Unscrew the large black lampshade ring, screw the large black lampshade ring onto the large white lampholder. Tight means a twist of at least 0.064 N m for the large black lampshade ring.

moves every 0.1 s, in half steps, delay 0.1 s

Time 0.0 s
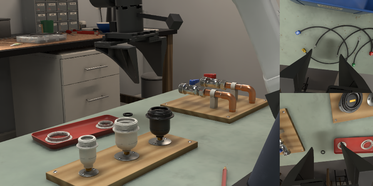C512 R503543466501600499434500424075 L406545354501600500435501424075

hold
R501492492500514500500
R501482480500536500500
R503474468502560500500
R508470459502578500500
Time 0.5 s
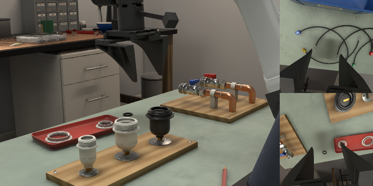C512 R503542464501600498423500436075 L406545354501600500435501424075

R508470447500592500500
R509472441500602500500
R511478439502608500500
R512482435502610500500
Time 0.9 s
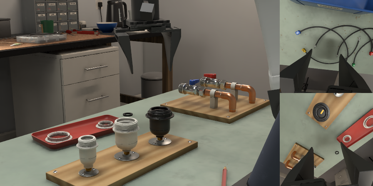C512 R504536454500600499400500495075 L406545354501600500435501424075

R510490435500606500500
R507496442500598500500
R508502451500586498500
R506506460502572498500
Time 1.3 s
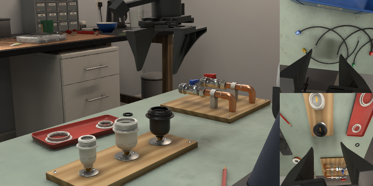C512 R506534441500600499421500561075 L406545354501600500435501424075

R504508474502548500500
R502506488502524500500
R500502498
hold
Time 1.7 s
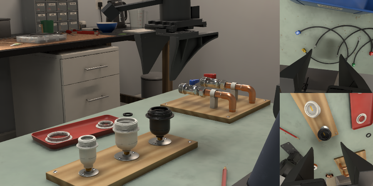C512 R507536437501600500441500581075 L406545354501600500435501424075

hold
R501508496500498502500
R501524492497500504500
R502546490497498504500
R501566492497498504500
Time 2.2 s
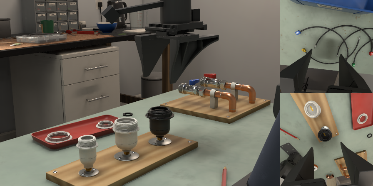C512 R507538437500600499442501581075 L406545354501600500435501424075

R501574494
R501570496499500504500
R500554498
R500538498
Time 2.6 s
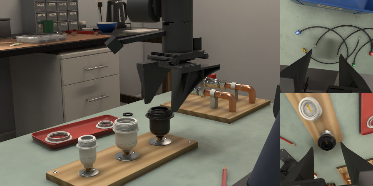C512 R508551435498600498441501581075 L406545354501600500435501424075

R500524500
hold
hold
R500504498498500500475
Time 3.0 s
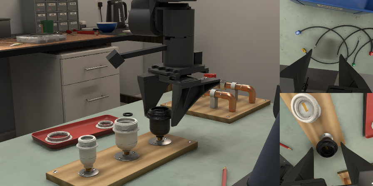C512 R508556436497600498441500581075 L406545354501600500435501424075

hold
hold
hold
hold
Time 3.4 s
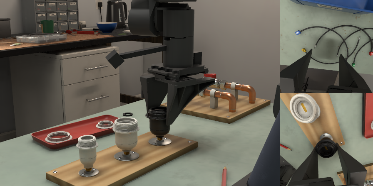C512 R507556436497600498441499581053 L406545354501600500435501424075

R503504496498500500496
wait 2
R501502496498450500500
R501500496500400500500
R501500496502372502500
R501500496501368504500
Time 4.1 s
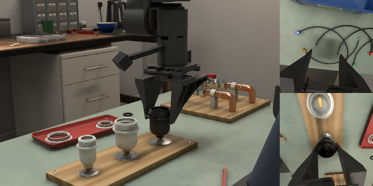C512 R507556436498600498420499560053 L406545354501600500435501424075

R502500498502370502500
R504502499502370500500
R504502499504368503500
R502502500504370503500
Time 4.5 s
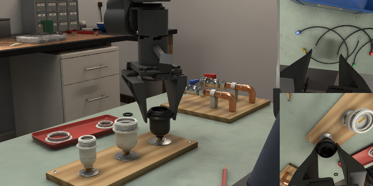C512 R508556435497600497404497474053 L406545354501600500435501424075

R504502501504368501500
R504502501502370500500
R504502501502370502500
R504502503504372503500
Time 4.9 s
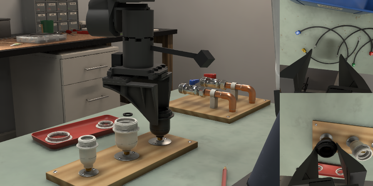C512 R508557435497600496471496404053 L406545354501600500435501424075

R506502503504368503500
R506502503504370503500
R506504503506370503500
R505502505506372503500
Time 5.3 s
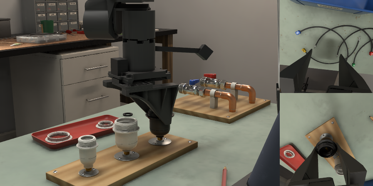C512 R508557435497600495556498417053 L406545354501600500435501424075

R505502505506368503500
R503502505506376503500
R501502504504402503500
R501502504504432503500
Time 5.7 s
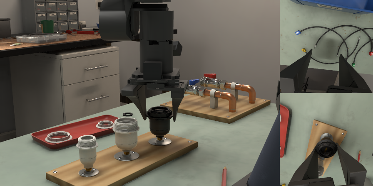C512 R508557435498600495599502489053 L406545354501600500435501424075

R502502502502464500500
hold
hold
R500502502502518498517
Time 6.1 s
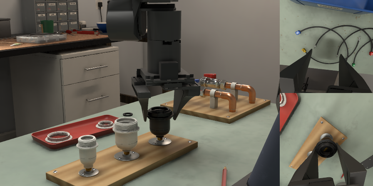C512 R508557435498600496599502512053 L406545354501600500435501424075

R500502502502542498500
R501502504501578496500
R500498502499608496500
R496498499499624496500
